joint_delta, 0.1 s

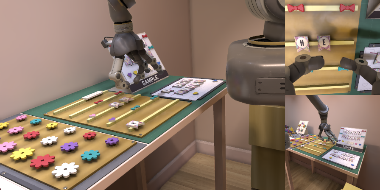R joints -16 36 -47 119 24 46 46, 476 -203 61, -2 -6 -100, -39 -92 6, 28, tips 0 -27 158, 30 125 157, 0 25 160, -30 124 157. Torso joints 716. Camera 151 700 321, 29 -91 -30, -96 -28 -9

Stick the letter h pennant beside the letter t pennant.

R486511528482516508509501t500500500i500500500m500501500r500500500
